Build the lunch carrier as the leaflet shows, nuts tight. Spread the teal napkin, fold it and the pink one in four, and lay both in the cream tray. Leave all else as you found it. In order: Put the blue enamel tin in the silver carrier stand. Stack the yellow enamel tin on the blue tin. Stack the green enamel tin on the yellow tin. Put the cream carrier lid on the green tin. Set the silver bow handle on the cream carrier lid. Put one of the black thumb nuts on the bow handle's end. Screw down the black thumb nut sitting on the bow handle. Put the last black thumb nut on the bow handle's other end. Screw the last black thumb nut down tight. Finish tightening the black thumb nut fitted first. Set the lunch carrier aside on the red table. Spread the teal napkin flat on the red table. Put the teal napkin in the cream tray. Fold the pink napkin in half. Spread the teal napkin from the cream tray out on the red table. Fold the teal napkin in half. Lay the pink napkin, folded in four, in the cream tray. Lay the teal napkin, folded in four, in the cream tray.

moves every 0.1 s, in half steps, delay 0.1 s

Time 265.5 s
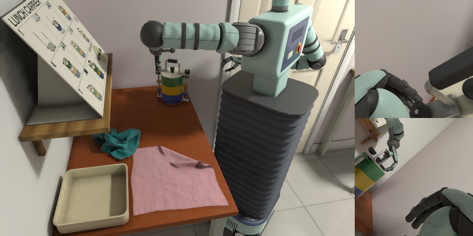C536 R567660593428570506431428506022t513522605i518556606m504556605e683635567 L473643560500600499509499400024t513480605i518444606m503443606e477571469

L502496498502556500500t500486496i499507497m500505498
L502496498502554500500t499486496i499508497
L502496498500546500500t497485495i500509497m501505498
L502496500500534500500i500510497
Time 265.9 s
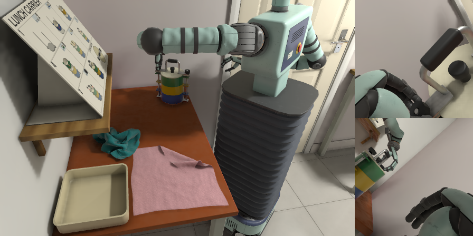C536 R567660593428570506431428506022t513522605i518556606m504556605e683635567 L473643560500600500470500405020t517477604i517444605m503445605e476577470

L504496499500518500500t494486496i500511497
L504496499
hold
Lt492485495i500510497
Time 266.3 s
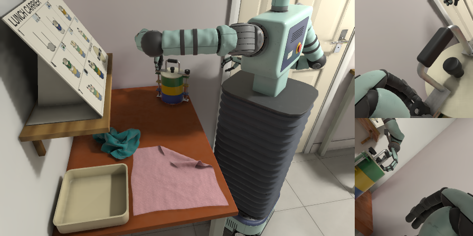C536 R567659593428570506431428506022t513522605i518556606m504556605e683635567 L473643560500600500459500409020t518477604i517444605m503445605e476580471

L502496498500502500500
L502496498500512500500
L502496498500526500500
L502496498500546500500
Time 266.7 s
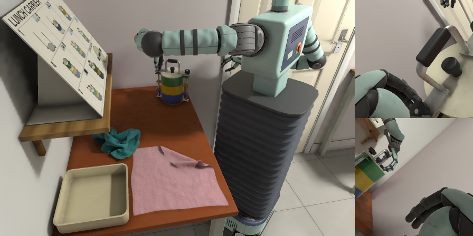C536 R567659593428570506431428506022t513522605i518556606m504556605e683635567 L473643560500600500454500411021t517477604i517444605m503445605e476580472

L504496498500558500500t492485495
L504496498500552500500
L504496498500540502500
L505496495500522502500
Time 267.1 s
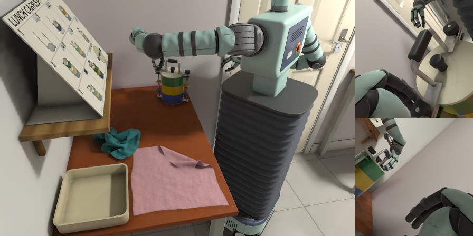C536 R567660593429570506431428506022t513522605i518556606m504556605e683635567 L472643560500600500425500434020t514477604i517443605m503446605e477584479

hold
hold
hold
L504498498
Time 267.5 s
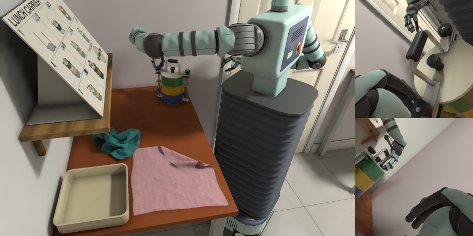C536 R567659593428570506431428506022t513522605i518556606m504556605e683635567 L472643560500600501422500438020t514477604i517443605m503446605e477585481

L506498497t497493498i501506499m500502500
L507498495498498500500t500501500i500501500m500501500
L507498495498490500500i500499500m500499500e499492492
L505498495500482500500t500501500i500498500m501498500e498490484
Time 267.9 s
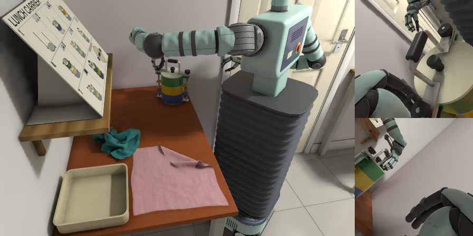C536 R567660593428570506431428506022t513522605i518556606m504556605e683635567 L473643560500600500423500436023t514479604i517442605m503446605e477585480

L503496496500466500500t500501500i500497500m500498500
L504496499500446500500i500496500m500498500
L500498500500428500500t501501500i500499500m500498499
L500498500500416500500
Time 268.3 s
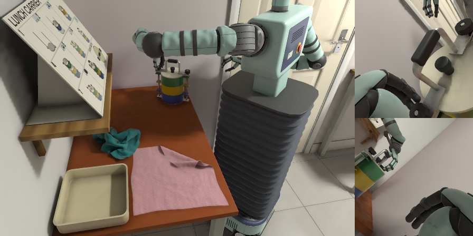C536 R567659593428570506431428506022t513522605i518556606m504556605e683635567 L473643560499600499447499415028t514481605i517439605m503443605e477582475

L502498500500412502500e500436482
L502496500502416500500t499501500m500498501
L502494502502424500500m500498501
L502496502502436500500i500499500
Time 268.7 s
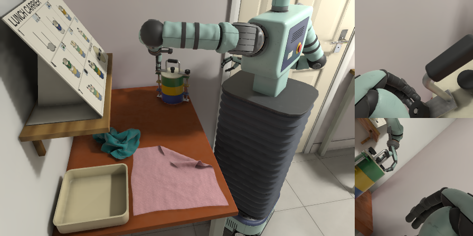C536 R567659593428570506431428506022t513522605i518556606m504556605e683635567 L473643559500600499508499400029t514482604i517440605m503441605e477570470

L500496502502450500500m500499500
L500496500502472500500i501499500m500499500
L500496498
hold
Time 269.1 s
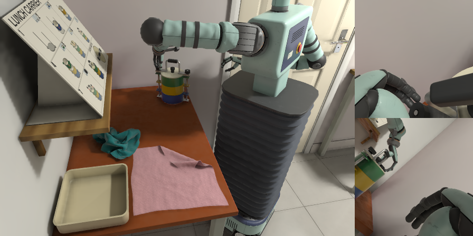C536 R567660593428570506431428506022t513522605i518556606m504556605e683635567 L473643560500600500537500407031t513482604i517439605m503439605e477569471

Lt499500500
Lt499496500i500503500m500503500
L500496500500504502500t499495500i500505500m500505500
L500496498500508502500t500495500m500505500
L502496498500512500500t500500499i500505500m500505500
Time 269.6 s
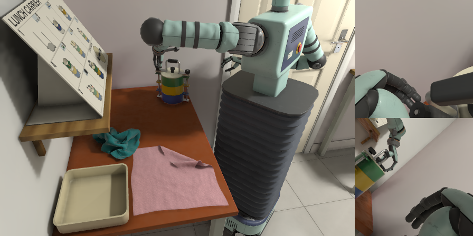C536 R567660593428570506431428506022t513522605i518556606m504556605e683635567 L473643560500600500536500407027t513481605i518441605m503441605e477569470

L502496498500518498500t500501500i500505500m500505500
L502498498498530500500t500498500i500501500m500501500
L502498498500542500500t500491499i500504499m500502499
L504496498500550500500t501484496i499508497m500503498
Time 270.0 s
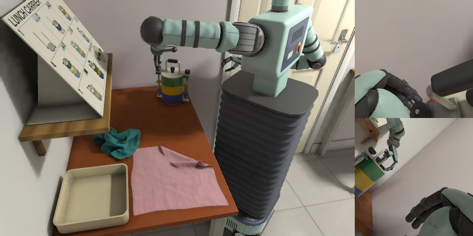C536 R567660593428570506431428506022t513522605i518556606m504556605e683635567 L473643560499600499521500402024t513481605i518444606m503445606e477568470

L504496498500554500500i499509497m501504498
L504496498500556500500t499490497i500508497
L504496498500554500500t498489497i500510497
L502496498502544500500t497490497i500508498m500505498
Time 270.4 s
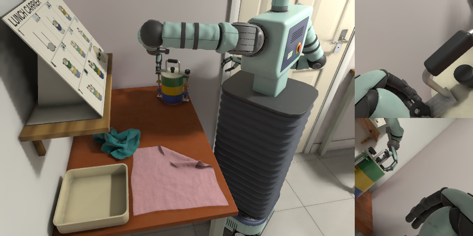C536 R567659593428570506431428506022t513522605i518556606m504556605e683635567 L473643560500600499483499402020t516477604i517444605m503444605e476572470

L502496500502532500500t496489497
L500496498500518500500t495487496i500508498m500506498
Lt494486496
hold
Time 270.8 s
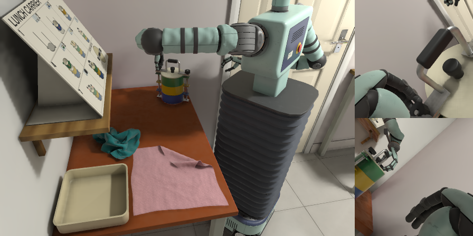C536 R567659593428570506431428506022t513522605i518556606m504556605e683635567 L473643559500600500459500409019t517477604i518445605m503445605e476578472

Li499509497
Lt495491497i499506498m501504498
Lt498497500i500502500m500501500
L500494500t500501500i500499500m500499500
Lt500501500i501499500m500499500
Lt499502500i500498500m500498500
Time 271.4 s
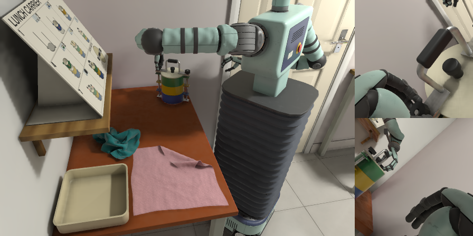C536 R567660593428570506431428506022t513522605i518556606m504556605e683635567 L473643560500600500459500409021t518478605i518445605m503445605e476578472

Lt499502500i500497500m500497500
Lt498505500i500495500m500495500
Lt496505500i500496500m500495500
Lt496503500i500497500
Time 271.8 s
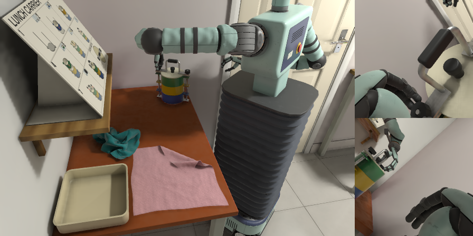C536 R567659593428570506431428506022t513522605i518556606m504556605e683635567 L473642560500600500459500409028t517481605i518440605m503440605e476577472

L502498498
Lt498500500
hold
L502496500
hold
L502492498
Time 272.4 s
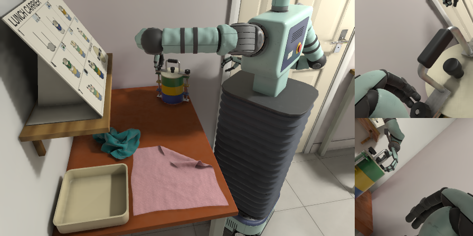C536 R567659593428570506431428506022t513522605i518556606m504556605e683635567 L473642560500600500459500409033t513483605i518438605m503438605e476577472

L502474498
L502454500
L502432500
L502420498
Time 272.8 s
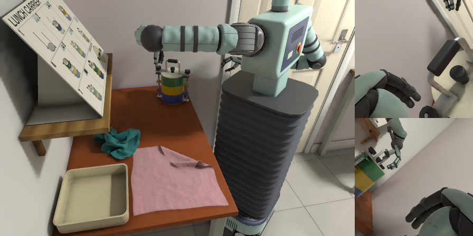C536 R567659593428570506431428506022t513522605i518556606m504556605e683635567 L473636560500600500459500409033t513483605i518438605m503438605e476575471

L504432499
L502454500e502474500
L502476500
hold
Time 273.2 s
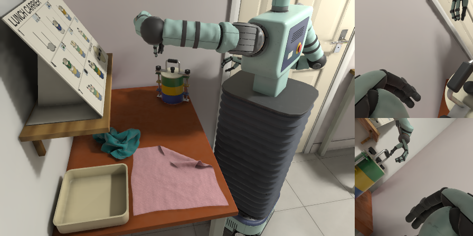C536 R567659593428570506431428506022t513522605i518556606m504556605e683635567 L473623560500600500459500409033t513483605i518438605m503438605e477568470

L502496498
hold
L502496498
hold
L506490497500498500500
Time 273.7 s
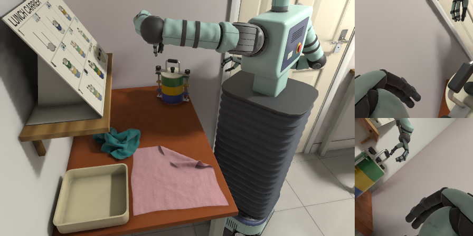C536 R567659593428570506431428506022t513522605i518556606m504556605e683635567 L473623559500600500459500409033t513483605i518438605m503438605e477567470

L514480496500494502500
L533476490500490502500
L554480483500488500500
L564486480500486500500
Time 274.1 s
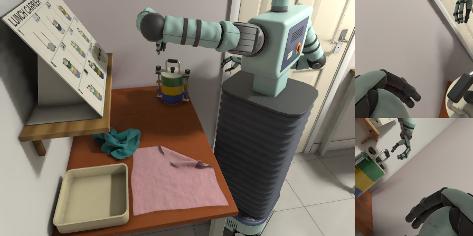C536 R567659593428570506431428506022t513522605i518556606m504556605e683635567 L478620558499600500464500407033t513483605i518438605m503438605e477564467

L564492482500488500500
L553496485502490500500
L537498489502492498500
L523496493500496498500e504486498
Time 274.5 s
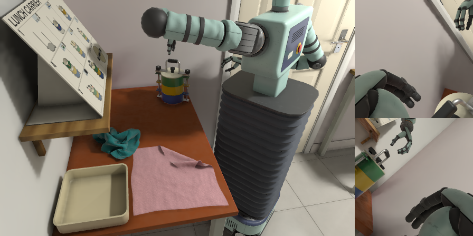C536 R567659593428570506431428506022t513522605i518556606m504556605e683635567 L490619555499600501472501404033t513483605i518438605m503438605e479559462

hold
hold
hold
hold
L502514498
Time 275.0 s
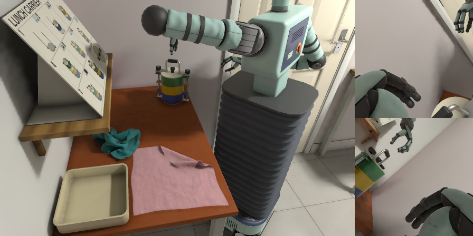C536 R567660593428570506431428506022t513522605i518556606m504556605e683635567 L492619554499600500473500404033t513483605i518438605m503438605e479557462

L502530500
L500538500
L500538498
L502534498
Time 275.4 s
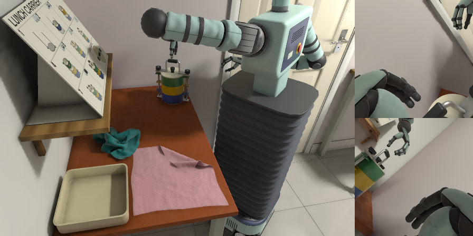C536 R567660593428570506431428506022t513522605i518556606m504556605e683635567 L492625555500600500473500404033t513483605i518438605m503438605e479560463

L502528498
L502524498
L502520500
L502510500
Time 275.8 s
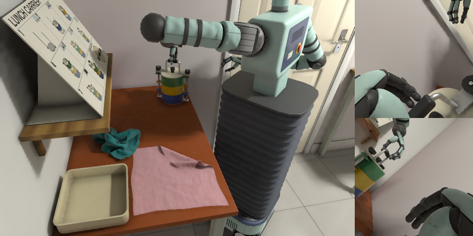C536 R567660593428570506431428506022t513522605i518556606m504556605e683635567 L492632554500600500473500404033t513483605i518438605m503438605e478564464

hold
hold
Lt500497500i500502500m501503500
Lt500494500i500504500m501505500
hold
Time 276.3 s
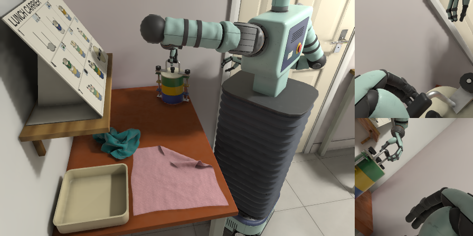C536 R567660593428570506431428506022t513522605i518556606m504556605e683635567 L492634555500600500473500404031t513482605i518439605m503439605e478565464

L502498498t500495500i500504500m500505500
Lt500496500i500504500m500505500
Lt500496500i500504500m500505500
Lt499496500i500504500m500505500
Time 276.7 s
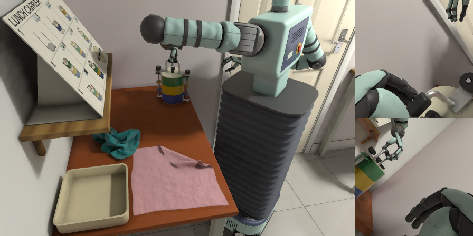C536 R567660593428570506431428506022t513522605i518556606m504556605e683635567 L492634554500600500473500404019t513476605i518444605m504445605e478565464

Lt499496500i500504500m500505500
Lt500495500i500504500m500501500
Lt500497500i500505500
Lt500495498i499502499m500503498
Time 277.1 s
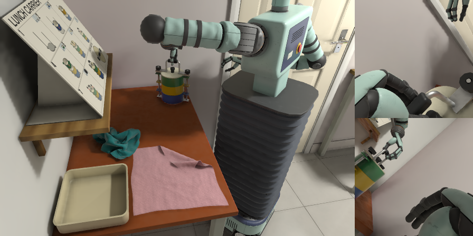C536 R567660593428570506431428506022t513522605i518556606m504556605e683635567 L492634554500600500473500404013t513473605i518448605m504448606e478565464

Lt501485495i499508497m500507497
Lt503476490i499514494m500510496
Lt503475488i499516493m500510496
Lt503476489i499516493m500509496
hold
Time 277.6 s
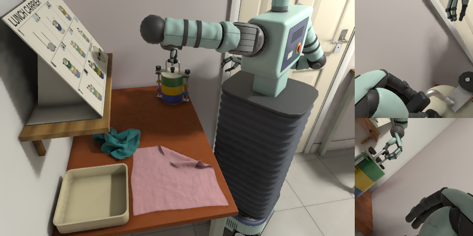C536 R567660593428570506431428506022t513522605i518556606m504556605e683635567 L492634554500600500473500404007t513470604i518450605m504451605e478565464

hold
hold
L502476500
L498464500500498502500
L484464502500490500500
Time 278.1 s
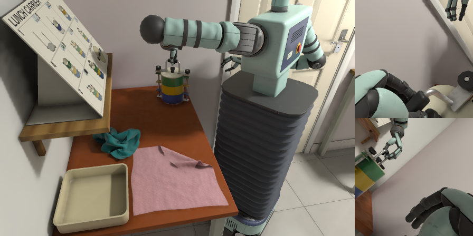C536 R567660593428570506431428506022t513522605i518556606m504556605e683635567 L492634554500600500473500404005t513468603i517450604m503452605e478565464

L470464500502482500500
L456470500502476502500
L445482499500472502500
L436488500500468500500
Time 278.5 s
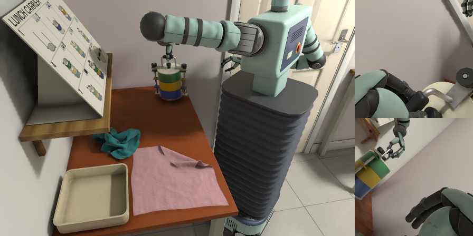C536 R567659593428570506431428506022t513522605i518556606m504556605e683635567 L486629555500600500483500402005t513468603i517450604m503452605e478562462

L430488501502464500500e501494506
L428488501502462502500e501490508
L428486501500462502500t502478490e500494512
L428484503500462502500e498498516
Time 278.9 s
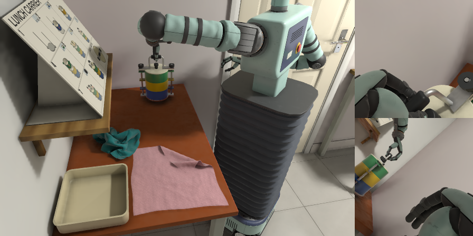C536 R567659593429570506431428506022t513522605i518556606m504556605e683635567 L469629555500600500512500401005t513468603i517450604m503452604e478561463

L428486501500462502500e498498518
L426486501502462502500e499496520
L426486501502462504500e497500525
L426484501501462504500e498500529
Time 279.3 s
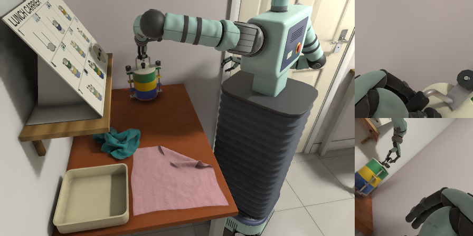C536 R567660593429570506431428506022t513522605i518556606m504556605e683635567 L452630555500600500539499408005t512468603i517450604m503452605e478561466

L428484501500462502500e498502533
L426484503500462502500e499504538
L426484503501462504500e499508542
L430484503501462504500e500508546
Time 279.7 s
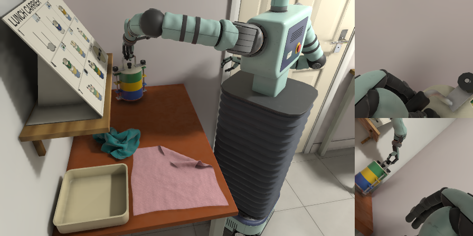C536 R567660593429570506431428506022t513522605i518556606m504556605e683635567 L434629555501600499564499423005t512468603i517450604m503452604e477562473

L434484500501464504500e502506548
L438484502502468504500
L446484501500472502500
L456484502500476502500
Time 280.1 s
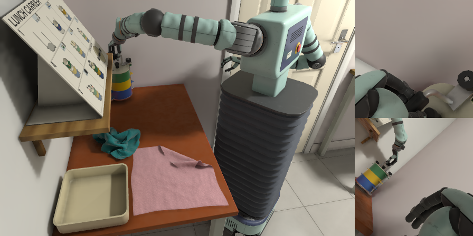C536 R567660593429570506431428506022t513522605i518556606m504556605e683635567 L419629556500600500582500443005t512468603i517450604m503452604e478565483

L466486500501480504500
L480494499501486504500
L492502499500492502500
L500504500
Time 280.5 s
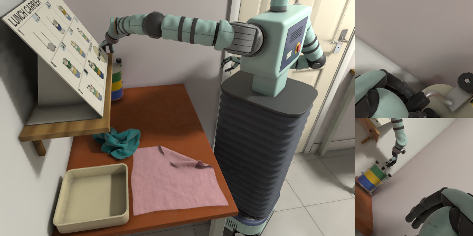C536 R567659593429570506431428506022t513522605i518556606m504556605e683635567 L410630556500600500590500456005t512468603i517450604m503452604e479569490

L504500499
hold
hold
hold
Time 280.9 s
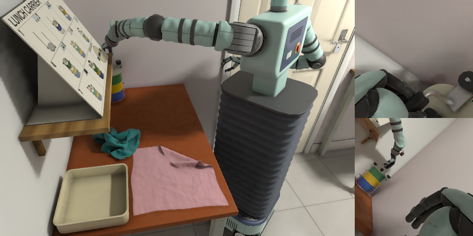C536 R567659593429570506431428506022t513522605i518556606m504556605e683635567 L409634556500600500590500457005t512468603i517450604m503452605e479572492

hold
hold
L508482499500500502500
hold
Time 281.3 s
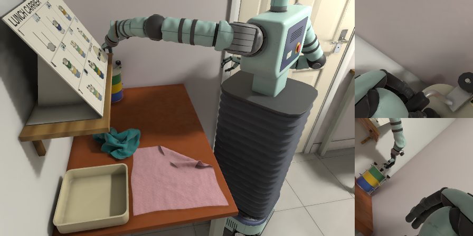C536 R567659593429570506431428506022t513522605i518556606m504556605e683635567 L409633556500600500590500457005t512468603i517450604m503452604e479572492

hold
hold
L506494499t502481491m501506497
Lt501491497i500507498m500503499
